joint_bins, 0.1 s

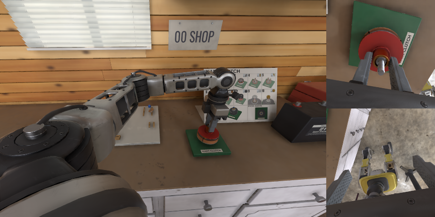R joints 136 28 -84 88 -46 115 -107, 325 -103 433, 0 0 -100, 0 -100 0, 110. L joints 82 45 -78 86 84 -96 5, 503 245 102, 0 0 -100, -59 -81 0, 31. Torso joints 454. Base. Head 50 33. Camera 97 68 448, 54 64 -54, 77 -64 0

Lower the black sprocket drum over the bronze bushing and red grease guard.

128 128 128 128 128 128 128 255 128 128 128 128 128 128 128 94 128 128 128 128 128 128
